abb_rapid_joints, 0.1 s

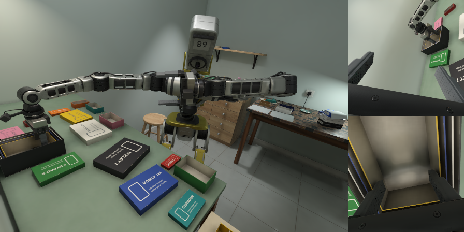R joints 91 62 -101 34 98 -85 3, 450 -630 59, 0 0 -100, -53 -85 0, 78. L joints 117 29 -103 110 15 2 25, 412 -127 354, 19 -97 -13, -32 6 -94, 110. Torso joints 336. Base. Camera 1002 -29 526, -91 -6 -41, -12 99 11
T_ROB_R: MoveAbsJ [91.1,62.2,-100.6,34.2,98.4,-85.1,3.4], vmax, fine, tool0;
T_ROB_R: g_MoveTo 77.7;
T_ROB_L: MoveAbsJ [117.0,29.3,-102.8,110.5,15.1,2.0,24.8], vmax, fine, tool0;
T_ROB_L: g_MoveTo 110.0;
Set_torso [336.5];
Set_base [0.0,0.0,0.0];

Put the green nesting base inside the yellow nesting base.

T_ROB_R: MoveAbsJ [91.2,62.2,-100.6,34.2,98.4,-85.2,3.3], vmax, fine, tool0;
T_ROB_L: MoveAbsJ [112.7,26.2,-101.9,110.1,20.9,-8.2,43.5], vmax, fine, tool0;
